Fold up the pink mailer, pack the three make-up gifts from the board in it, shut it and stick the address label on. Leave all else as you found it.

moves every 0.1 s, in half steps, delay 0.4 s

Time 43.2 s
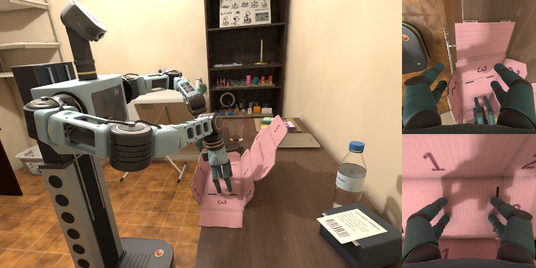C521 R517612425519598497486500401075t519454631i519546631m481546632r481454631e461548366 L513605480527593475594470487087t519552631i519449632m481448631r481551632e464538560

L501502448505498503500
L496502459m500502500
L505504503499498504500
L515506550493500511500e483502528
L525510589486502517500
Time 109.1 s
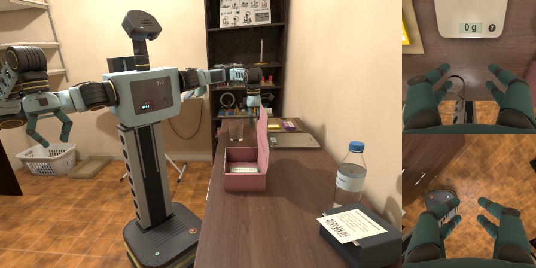C521 R394554401509599489423500436030t518477631i519523631m481523631r481477631e334541440 L566589522505600500486501401065t519541631i519460631m481460631r481540631e536541595

L583500638t500499500i500501500m500501500r500499500e476510518
L560500601502500501500i500501500
L532500559r500502500
hold
hold
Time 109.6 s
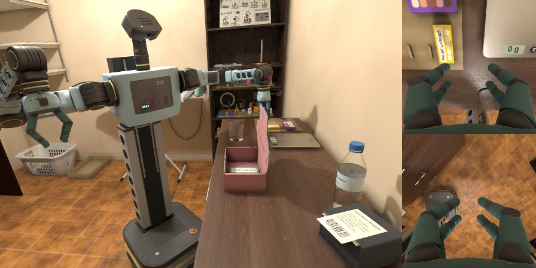C521 R394554401509599489423500436030t518477631i519523631m481523631r481477631e334541440 L584590549503600501485502401062t519539631i519461631m481462631r481539631e528544602

L499500502
hold
L496518501t500497500i500504500m500504500r500496500
L494552502498500499500t500494499i500509499m500510499r500491499
L492580502t500498500i500503500m500503500r500497500
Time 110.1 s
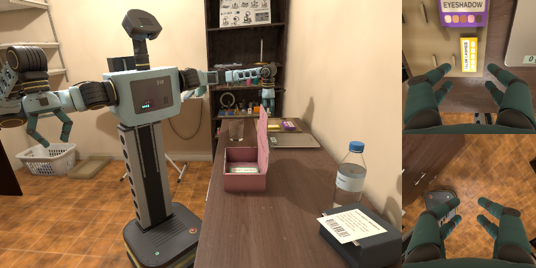C521 R394554401509599489423500436030t518477631i519523631m481523631r481477631e334541440 L590590559502600502485502401062t519540631i519461631m481461631r481539631e527545603

L492596502496500499500t500494499i500508499m500508499r500492499
L493590504496500501500t500499500i500499500m500499500r500501500e493508504
L495574504
L496552501
L498528501
